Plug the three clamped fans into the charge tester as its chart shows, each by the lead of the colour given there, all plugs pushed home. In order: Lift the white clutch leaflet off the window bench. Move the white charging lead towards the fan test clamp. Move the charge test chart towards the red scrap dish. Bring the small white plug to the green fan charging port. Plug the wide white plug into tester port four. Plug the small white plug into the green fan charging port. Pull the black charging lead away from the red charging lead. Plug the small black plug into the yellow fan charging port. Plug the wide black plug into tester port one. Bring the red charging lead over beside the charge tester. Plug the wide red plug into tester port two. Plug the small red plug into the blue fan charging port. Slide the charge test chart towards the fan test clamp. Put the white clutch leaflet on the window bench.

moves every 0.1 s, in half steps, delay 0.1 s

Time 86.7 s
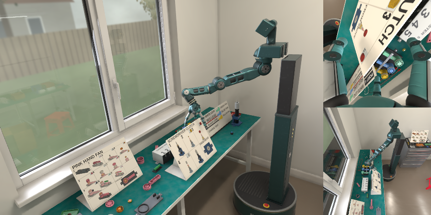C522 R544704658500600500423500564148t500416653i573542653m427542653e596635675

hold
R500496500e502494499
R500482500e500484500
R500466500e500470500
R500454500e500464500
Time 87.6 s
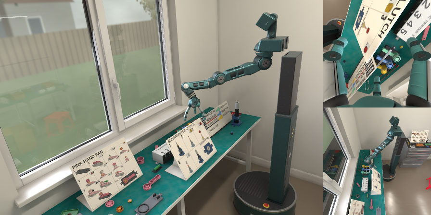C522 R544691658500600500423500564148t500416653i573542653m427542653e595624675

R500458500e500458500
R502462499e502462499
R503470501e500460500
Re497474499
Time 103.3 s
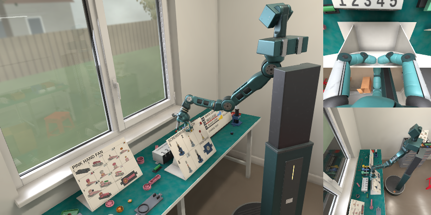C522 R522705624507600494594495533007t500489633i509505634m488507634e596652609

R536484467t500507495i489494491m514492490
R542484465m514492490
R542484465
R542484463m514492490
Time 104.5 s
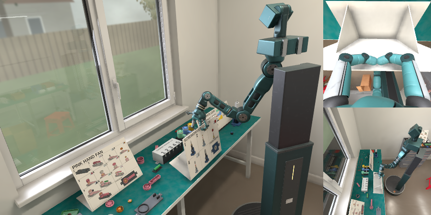C522 R547694603505600495594497533003t500492633i507504633m489506634e616669596

R560502467499502497500
R572514468497502497500
R579522468495500496500
R587530469495500496500
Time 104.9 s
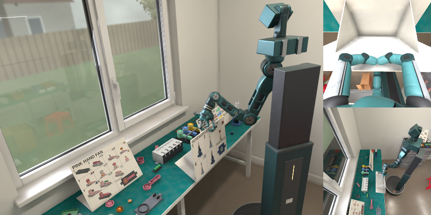C522 R561694595506600494595496532003t500492633i507504633m489506635e627673592

R591536469496500494500
R591538469496500494500
R593538469498500495500
R593538469497500497500
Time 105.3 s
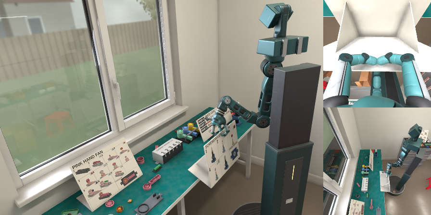C522 R578701589509599491594494532003t500492633i507504633m489506635e647677587

R591538471495500496500
R587540474496500494500
R581542480496500494500
R562548494496500494500
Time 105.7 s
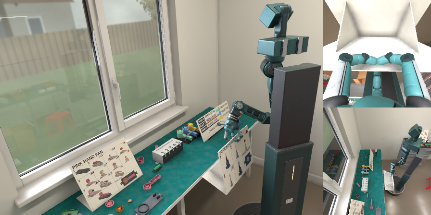C522 R598709582512599488594492532003t500492633i507504633m489506635e670675583

R539556509495500496500
R515564527497500497500
R499570542497502497500
R487574555497502497500
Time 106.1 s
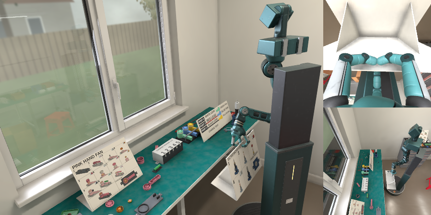C522 R610723583516598485594489533003t500492633i507504633m489506635e680672578

R489574562499504497500
R501570565499506497500
R516568564499510497500
R534564562500512500500
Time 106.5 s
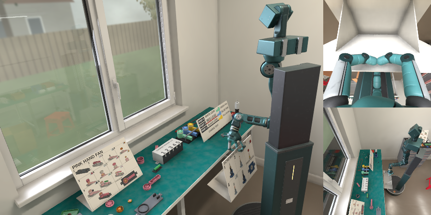C522 R609739596518597482595488530003t500492632i507504633m489506635e669674575

R548560564502516501500
R557556565502518501500
R563556565503518499500
R564556563503518499500
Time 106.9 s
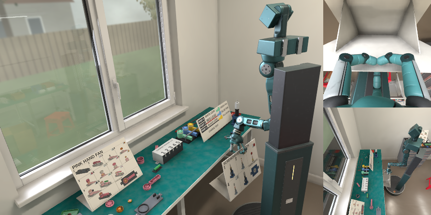C522 R616752608516597480597488520003t500492632i507504633m489506635e661675572

R562554560501518498500
R562550550501518498500
R561544532501518498500
R559536501501522498500
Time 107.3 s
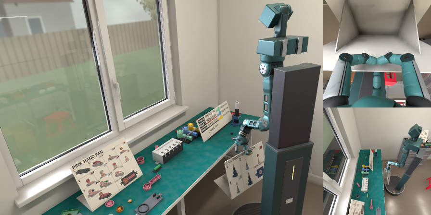C522 R632765622513597477599488504003t500492632i507504633m489506635e653676579

R558528473501524498500
R556518442501524498500
R554510422499526497500
R548506414499526497500
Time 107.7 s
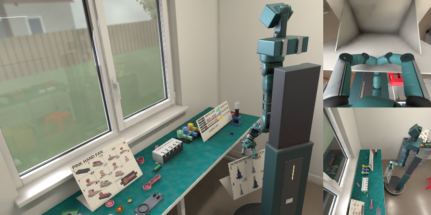C522 R644772617508597476598488487003t500492632i507504632m489506635e651676576

R545506417499524497500
R541504428499520497500
R534502438499516497500
R524502454497512497500
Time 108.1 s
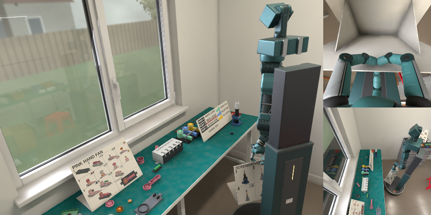C522 R654774600504597474594488469003t500492632i507504632m489506635e639674568

R517500468497508497500
R511498483
hold
hold
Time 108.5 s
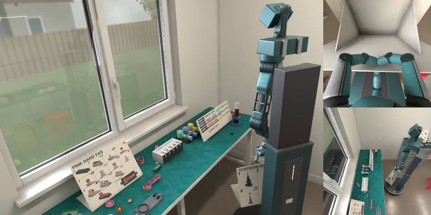C522 R657774593503596473592487463003t500492632i507504632m489506635e632673572

hold
R500500500
R500508500e499510502
R500518500e499522502
